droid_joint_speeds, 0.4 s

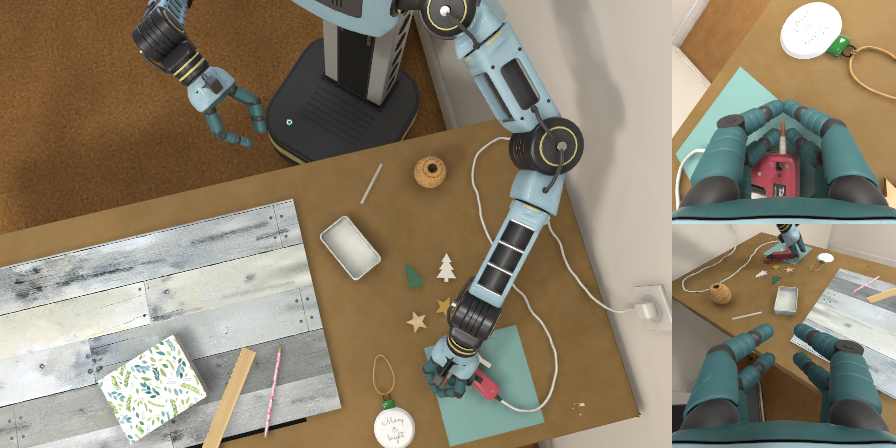R joints 15 21 -25 133 62 -80 67, 380 23 189, 18 83 -53, 98 -21 0, 20, tips 19 -18 131, 19 18 131, -19 18 131, -19 -18 131. L joints 41 68 -51 68 -118 40 -96, 585 585 30, 59 22 -78, -6 -95 -31, 0, tips 19 5 131, 19 -7 131, -19 -11 131, -19 9 132. Torso joints 613. Camera 572 329 1085, -14 -9 -99, -52 85 0

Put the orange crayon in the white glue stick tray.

[0.00, 0.00, 0.00, 0.00, 0.00, 0.00, 0.00, 0.82, 0.000, 0.000, 0.000, 0.000, 0.000, 0.000, 0.000, 0.000, 0.000, 0.000, 0.000, 0.000, 0.05, -0.07, 0.00, -0.09, -0.01, 0.02, -0.05, 1.00, 0.000, 0.000, 0.000, 0.000, 0.000, 0.000, 0.000, 0.000, 0.000, 0.000, 0.000, 0.000, 0.000]
